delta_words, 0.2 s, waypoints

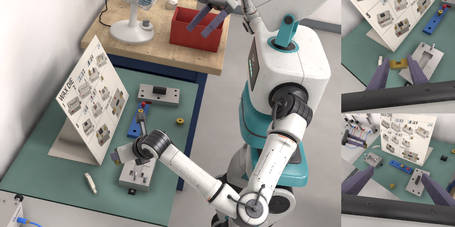R 204 809 1498, -60 65 -47, -31 35 88, 128. L -29 1009 1010, -36 75 56, 84 -1 54, 46. Base. Camera 1150, 8 63 77, 99 -13 0

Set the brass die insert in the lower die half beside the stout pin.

R right 0 L right 19 up 2 away 8 cw 15 close 10 B500500500
